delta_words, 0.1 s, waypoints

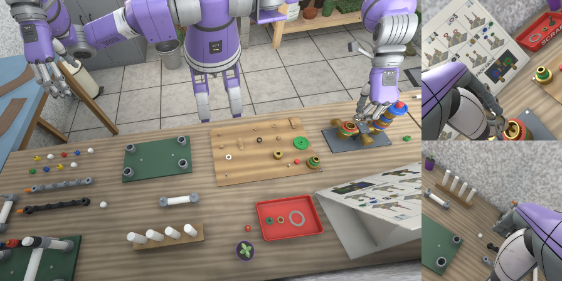R -424 346 442, 0 100 0, 14 0 -99, 96, tips 15 -12 123, 21 106 124, 4 106 125, -13 107 122. L 414 521 396, 0 100 -2, 4 2 100, 7, tips 15 -34 124, 24 -54 125, 6 -58 126, -10 -43 56. Base. Camera 663, -8 85 52, 100 9 0

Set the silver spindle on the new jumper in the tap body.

R away 1 tipaway 0 L left 1 down 9 near 2 tipaway 0 close 7t500493498i499504499m500505498r500500500 B500500500
